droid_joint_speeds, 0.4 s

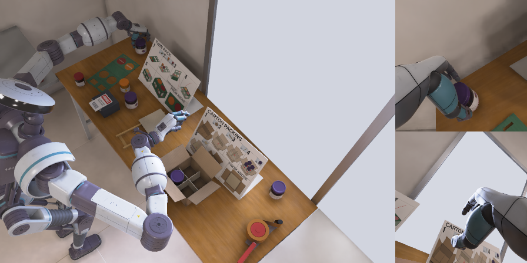R joints 106 68 -96 136 -20 -72 100, 713 -238 303, 82 -4 -57, 57 -3 82, 44, tips 22 14 153, 21 102 155, 8 54 93. L joints 92 45 -57 53 66 -54 3, 961 526 88, -1 0 -100, -100 -1 1, 56, tips 22 -6 153, 22 -110 155, 8 -54 93. Torso joints 435. Base. Camera 77 -1046 1828, 36 40 -84, 78 -62 5

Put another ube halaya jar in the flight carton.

[0.00, 0.00, 0.00, 0.00, 0.00, 0.00, 0.00, 0.63, 0.000, 0.000, 0.000, 0.000, 0.000, 0.000, 0.000, 0.000, 0.000, 0.00, 0.00, 0.00, 0.00, 0.00, 0.01, 0.00, 0.53, 0.000, 0.000, 0.000, 0.000, 0.000, 0.000, 0.000, 0.000, 0.000, 0.000, 0.000, 0.000, 0.000]
